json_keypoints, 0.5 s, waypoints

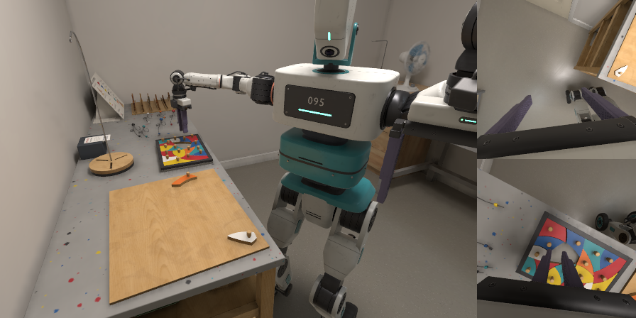R 47 -731 94, 0 -1 -100, 20 98 -1, 26. L 409 318 310, 0 0 -100, 0 -100 0, 128. Base. Camera 850 295 573, -69 -57 -46, -63 78 -2
{"right": {"points": [46.8, -729.6, 214.3, 42.2, -752.8, 94.5, 51.4, -708.3, 94.2]}, "left": {"points": [408.5, 317.6, 430.4, 408.6, 243.7, 310.4, 408.5, 391.7, 310.4]}, "base": [0.0, 0.0, 0.000]}

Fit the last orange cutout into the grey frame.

{"right": {"points": [138.2, -617.1, 220.0, 148.5, -637.7, 100.1, 127.6, -597.3, 100.0]}, "left": {"points": [409.3, 317.0, 430.2, 409.5, 242.9, 310.2, 409.3, 390.9, 310.2]}}
